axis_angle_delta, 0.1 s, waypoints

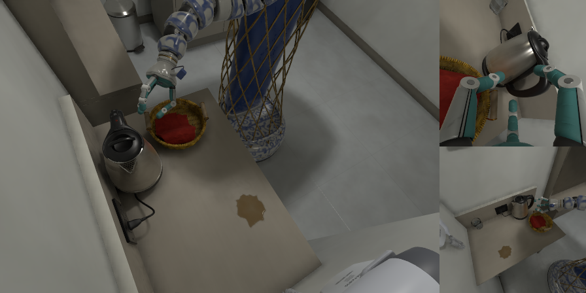R 238 -732 156, 66 -64 -39, -54 -77 33, 69, tips 0 -24 147, 42 24 147, -47 27 146. Camera 664 -805 736, -35 31 -88, 48 87 11

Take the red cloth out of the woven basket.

position: 0.0 1.7 -0.4; rotation: 0.53 0.84 0.12 12.5; gripper: 6.9; thumb: 0.0 0.0 0.0; index: -0.1 0.1 0.0; middle: 0.0 0.0 0.0
